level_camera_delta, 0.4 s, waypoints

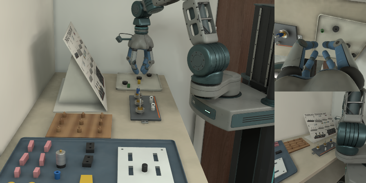R 28 411 1537, 0 100 -1, 55 1 83, 27, tips 0 -23 158, 23 0 158, 0 23 158, -23 0 158. Base. Camera 504, 1 32 95, 100 -4 0

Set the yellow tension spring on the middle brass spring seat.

R503507570501500500499t500500500i501500500m500500500r500500499 B500500500
